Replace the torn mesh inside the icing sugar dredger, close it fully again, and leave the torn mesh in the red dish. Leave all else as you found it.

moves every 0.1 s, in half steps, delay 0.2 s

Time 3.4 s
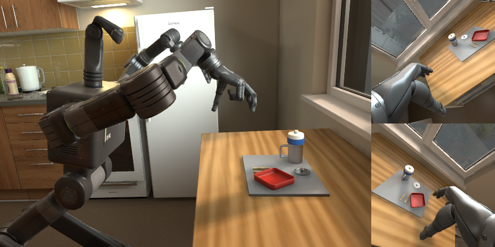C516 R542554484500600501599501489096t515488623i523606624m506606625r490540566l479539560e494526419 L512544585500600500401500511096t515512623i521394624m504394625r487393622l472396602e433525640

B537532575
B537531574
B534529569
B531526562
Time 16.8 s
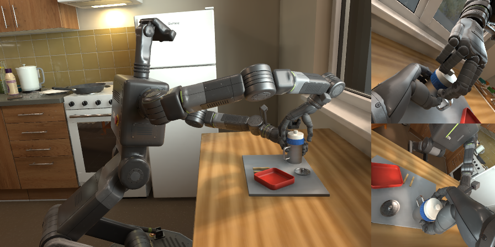C516 R600595508500600500413500550072t515503624i524590625m506591625r490540566l478540559e554534472 L600606508498531405400500502045t516485624i521425625m504424625r487425621l473427610e510589596

R497498500500530500500 L497506503t503453482e501498499
R499496501501514499500 Lr501507499e500500494
hold
hold
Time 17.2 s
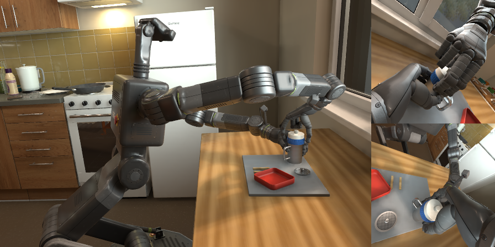C516 R600595508500600500428500569072t515503624i524590625m506591625r490540566l478540559e552535464 L600606508498530405400500502044t517484624i521425625m504425625r487425621l472430610e510588596

R497498500
Rt500503500i500497500m500497500
Rt500505500i500495500m500495500
R496498499t500505500i500495500m500495500
Rt500505500i500495500m500495500
Rt500505500i500495500m500495500
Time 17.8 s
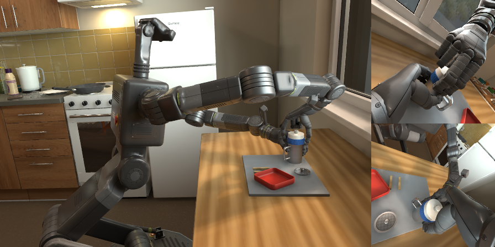C516 R600594508500600500428500569065t515506624i524587625m506587625r490540566l478540559e552535464 L601606508498531405400500502044t517484624i521425625m504425625r488425621l472430610e510588596

Rt500505500i500495500m500495500
Rt500504500i500495500m500495500 Lt501453482m501516495
Rt500505500i500498500m500497499
Rt501518498i499492499m500492498r500500498l501500498
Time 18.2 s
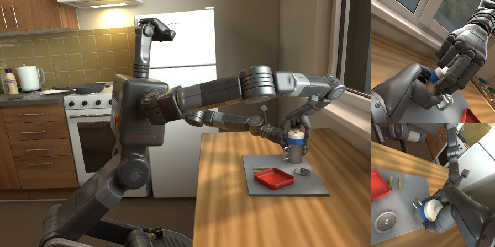C516 R600595508500600500428500569055t515511624i524582625m506581625r490540566l478540559e552535463 L601606508498531405400500502044t517484624i521425625m504425625r488425621l472430610e510588596

Rt502529495i499486499m500487497r500500497
R499496501500496500500t502532493i499485498m500485496r500500497l501500497
R499496501500476500500t503532493i499482498m500483496r500500497
R497496503500450500500i498482497r500500497l500500498
R497496503499420499500r500500497l500500498
R497496500499400499500t501532492r500500497l500501498
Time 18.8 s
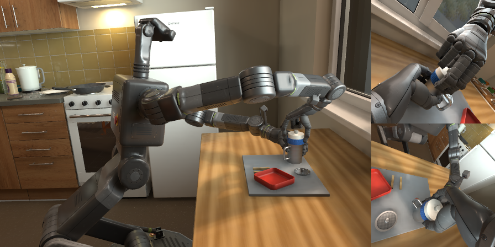C516 R600595508500600501417500556052t516513624i524581626m506580625r490540561l479540556e553536468 L601606508498531405400500502044t517484624i521426625m505425625r488425621l472430610e510588596

R497496500499392501500e513500589
R497494500499390501500r500501498l500501498e503476579
R499494501499390499500
R497494500499390499500
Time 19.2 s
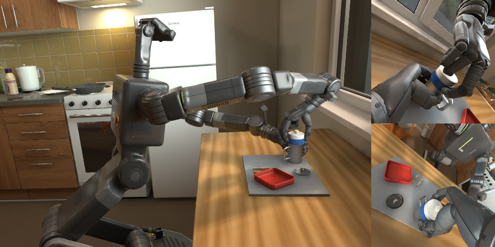C516 R600595508500600500401500485052t516513624i524580625m506580625r490540559l479541553e556535485 L601606508498530405400500502044t517484624i521426625m505425625r488425621l472430610e511588596

R497494500500390500500r500501498l500501498
R497494500500388500500e487454491 Lt500452481
R497494500500386500500
R497494500499386499500t500533492r499502499
